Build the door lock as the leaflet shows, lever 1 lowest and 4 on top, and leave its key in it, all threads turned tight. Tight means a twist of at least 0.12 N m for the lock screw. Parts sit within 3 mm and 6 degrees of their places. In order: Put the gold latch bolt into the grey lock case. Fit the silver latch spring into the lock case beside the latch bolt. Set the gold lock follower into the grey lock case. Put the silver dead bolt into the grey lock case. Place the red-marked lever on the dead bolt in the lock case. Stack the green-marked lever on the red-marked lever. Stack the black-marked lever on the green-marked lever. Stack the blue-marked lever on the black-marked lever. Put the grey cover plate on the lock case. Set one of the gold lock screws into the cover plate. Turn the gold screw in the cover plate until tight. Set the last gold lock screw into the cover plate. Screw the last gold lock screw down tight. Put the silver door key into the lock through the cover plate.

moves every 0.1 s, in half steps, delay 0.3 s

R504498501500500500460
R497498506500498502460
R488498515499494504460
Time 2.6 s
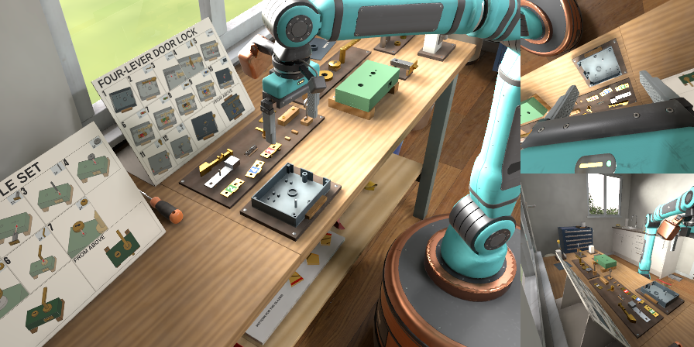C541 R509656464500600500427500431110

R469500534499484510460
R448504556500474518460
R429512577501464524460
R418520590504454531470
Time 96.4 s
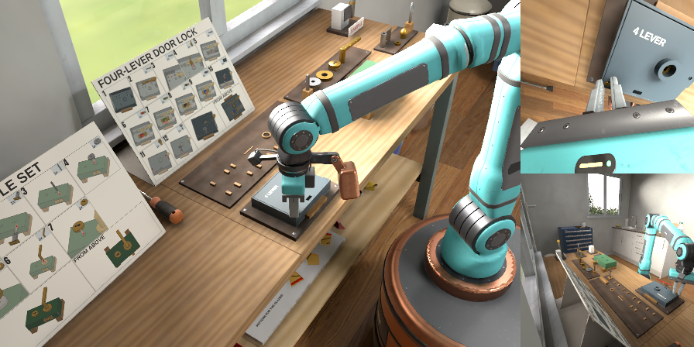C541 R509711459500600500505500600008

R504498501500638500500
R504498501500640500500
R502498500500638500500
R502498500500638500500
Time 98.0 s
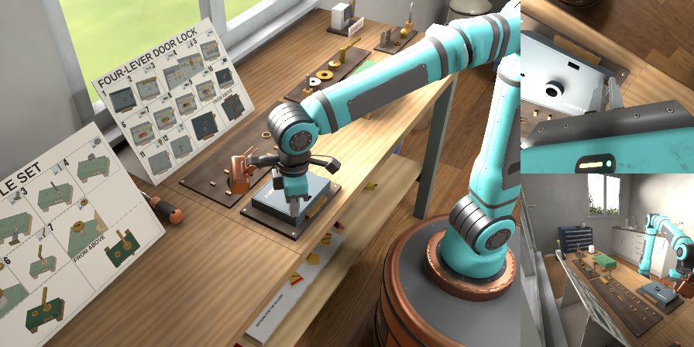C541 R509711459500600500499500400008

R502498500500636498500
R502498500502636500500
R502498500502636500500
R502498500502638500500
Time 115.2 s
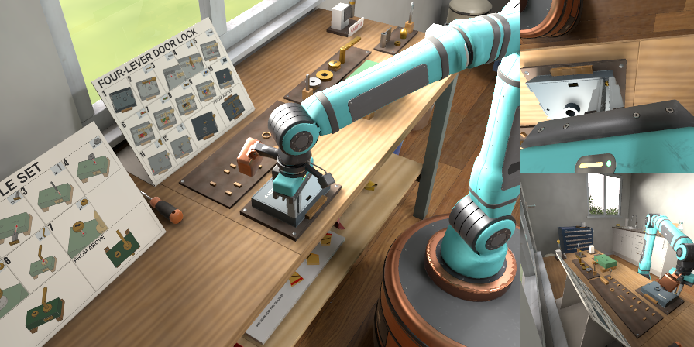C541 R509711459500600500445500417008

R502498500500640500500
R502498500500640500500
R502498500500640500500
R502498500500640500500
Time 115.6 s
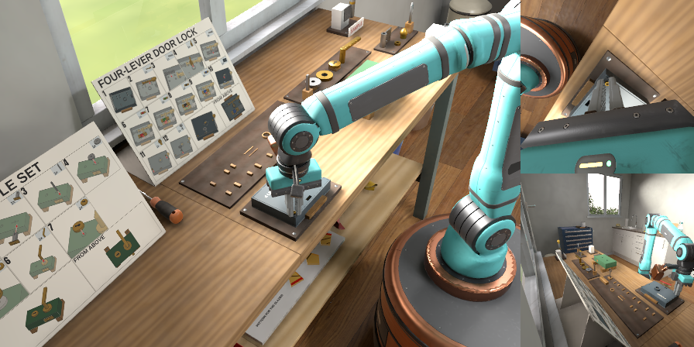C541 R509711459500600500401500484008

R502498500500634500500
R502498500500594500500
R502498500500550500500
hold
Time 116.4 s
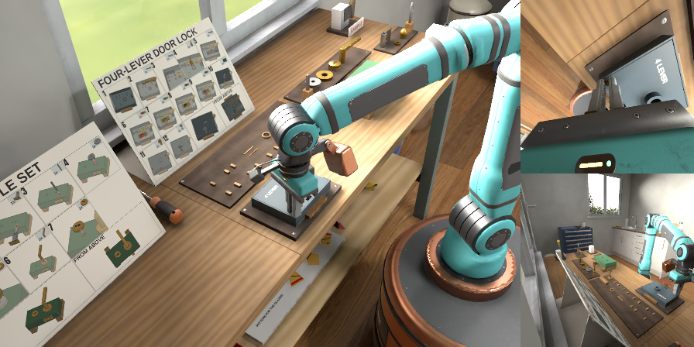C541 R509711459500600500444500583008

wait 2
R502496500
R503484504500496502500
R502474512500488502500
R505466541501472506500
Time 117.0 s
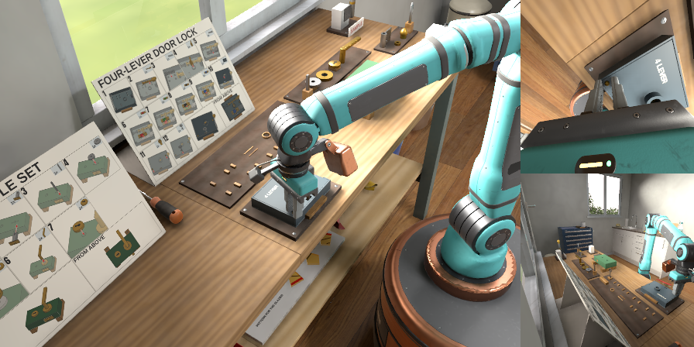C541 R509711459500600500444500583016

R505468573501454510500
R504474607504438517500
R502478627507426523506
R500482637514418530500
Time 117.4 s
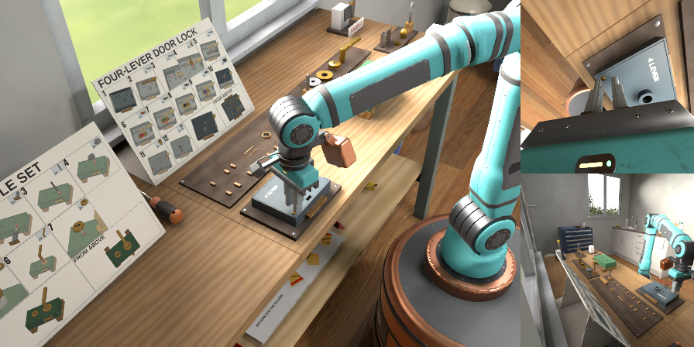C541 R509708463498600500437499577016

R500486641518412535500
R502490639522406531500
R504490638527402526500
R505494632530402516500
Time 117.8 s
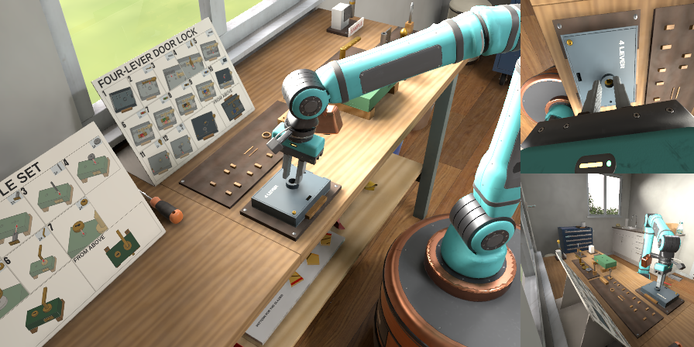C541 R509704484485599500411486543022

R505494628533402510500
R506496626532402504500
R508498624533404498500
R510500624529404492500
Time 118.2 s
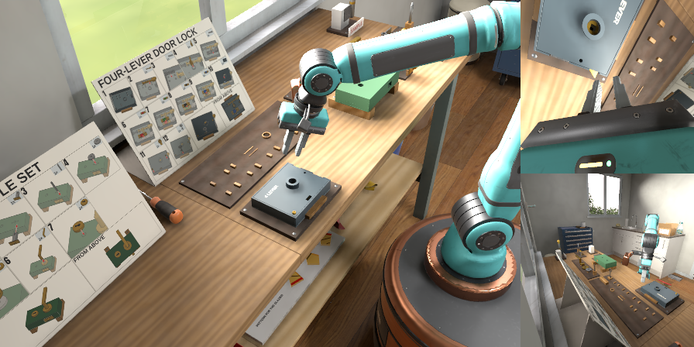C541 R509703506471596501405471486022

R512502627528404486500
R513504633525404479500
R514506637521406477500
R516508639518410474500
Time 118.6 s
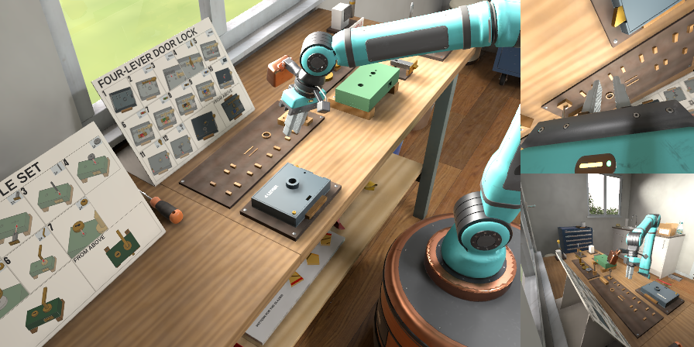C541 R510703527472596501429480433022

R516510637512416473500
R515514631510424473500
R514520611505434476500
R511522584503446480500
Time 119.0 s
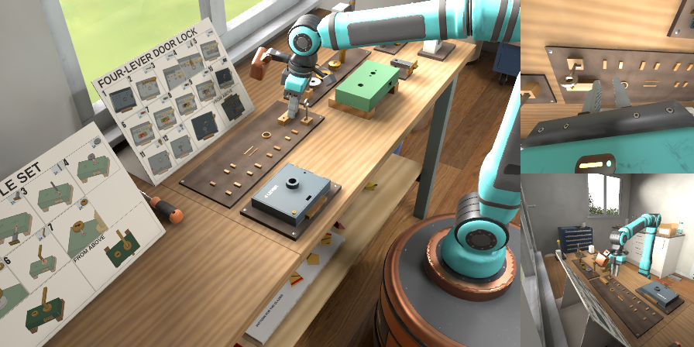C541 R512704551485599500474496404022

R508520547502466488500
R505516521
R503508504
R502504500
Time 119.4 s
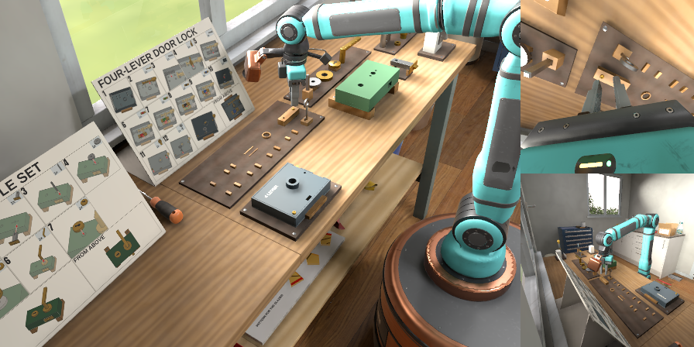C541 R514708569498600499511500401022

R502500500500500500500
hold
R502498498
hold
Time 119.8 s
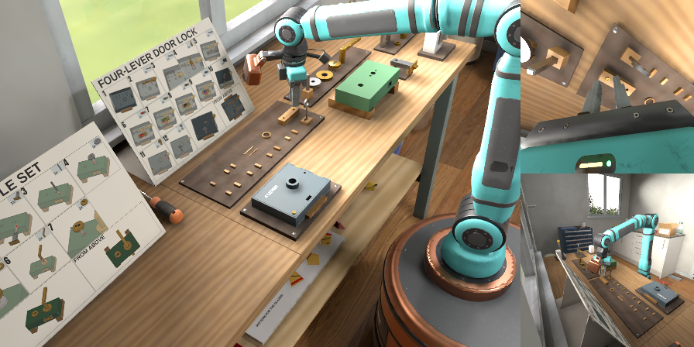C541 R514710570500600500515500401022

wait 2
R498506500
R494516499
R494524499
R498524498
R502518498
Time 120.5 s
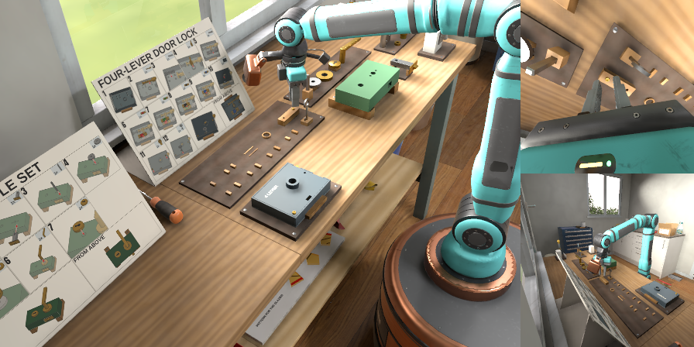C541 R514710570500600500515500401022

R502512498500500500500
R502506500
hold
hold
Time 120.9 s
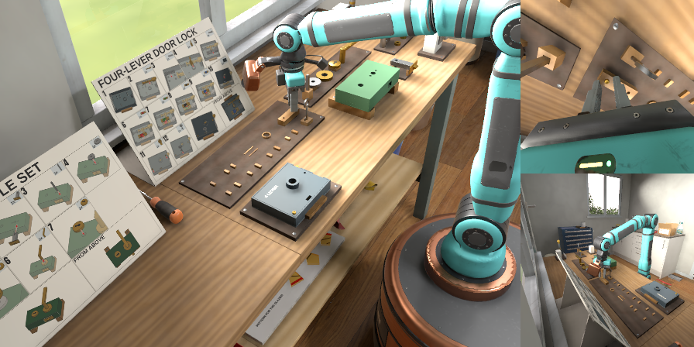C541 R513715570500600500515500401022

R502498500500500500478
hold
hold
hold
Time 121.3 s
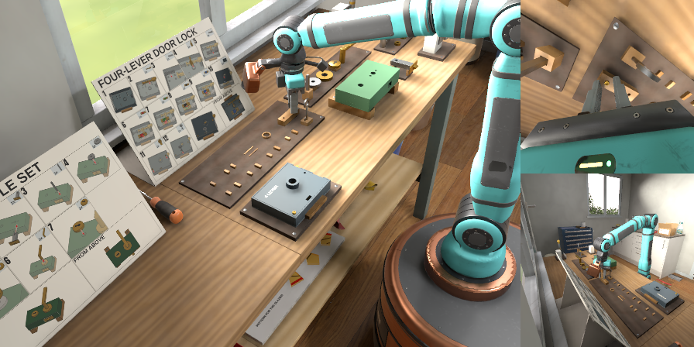C541 R513716570500600500515500401022

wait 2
R502482498
R503468496500496502500
R502454484501480506500
R501452464504460515500
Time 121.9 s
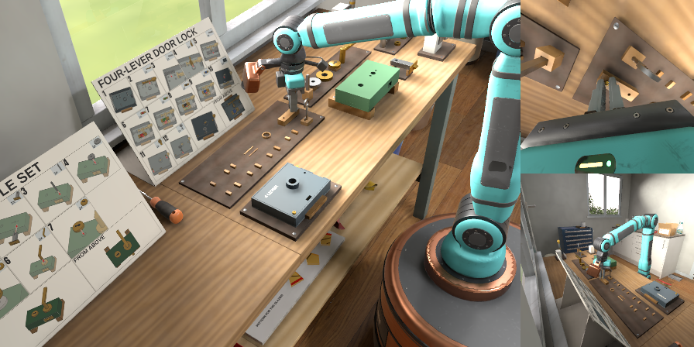C541 R513716570500600500515500401008

R499456429509430521500
R501462401514408528500
R501470385522392529500
R501478383527384528500
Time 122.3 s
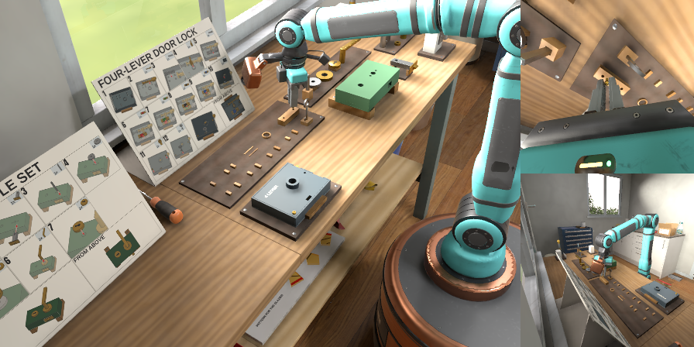C541 R513709567496600501529502404008

R501484387529380522500
R502488393532378514500
R504490396532380502500
R507494398530380488500
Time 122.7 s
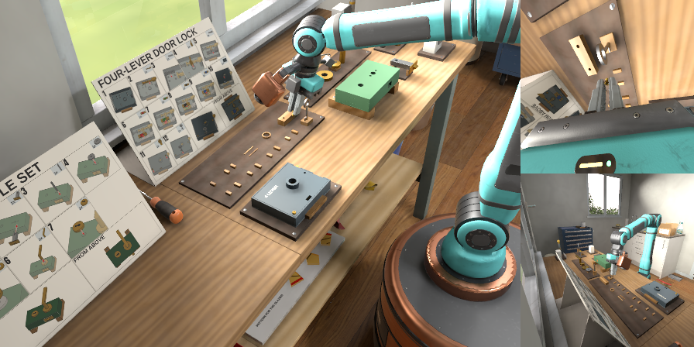C541 R513704548477597506577521440008

R511496399522382473500
R515498399515382460500
R518498395510382457500
R516498389505382458500
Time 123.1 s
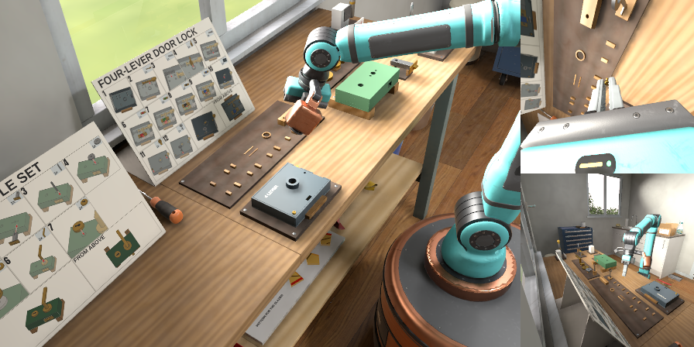C541 R513703531473596506596526510008

R514500381504382470500
R512504377502386482500
R510508390501400492500
R509512414499420496500
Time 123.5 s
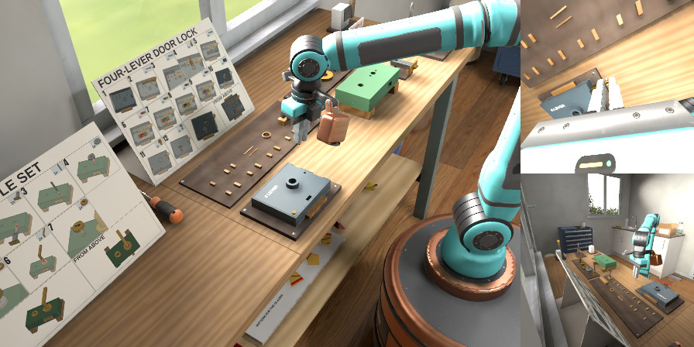C541 R516703513494600501570504571008

R504516450498452498500
R503516476
R503510492500494500500
R502504498
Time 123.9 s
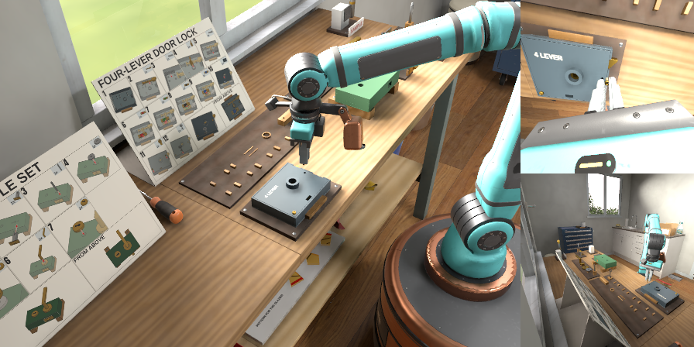C541 R517704495500600500521500598008

hold
hold
hold
R504502501501500496500
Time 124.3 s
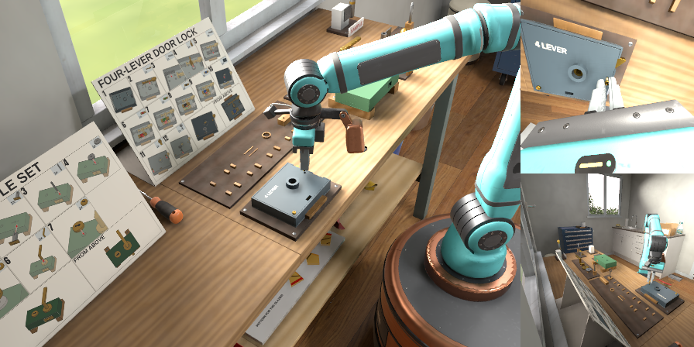C541 R517707494500600500515500599008

R504508501501500492500
R504514501
R502516500
R504516501500500498500
R504520501
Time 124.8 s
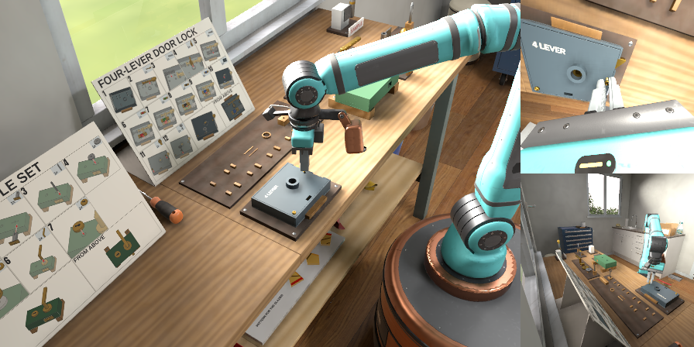C541 R517708494503600500515499599008

R502520500
R502514500
hold
hold
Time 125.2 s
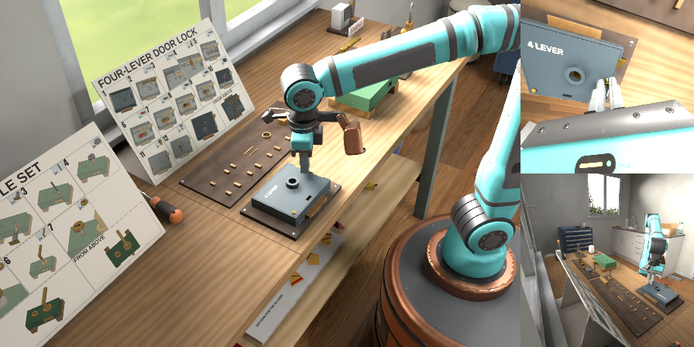C541 R517709494504600500515499599009

R502500500
R502494500
R504492501
hold
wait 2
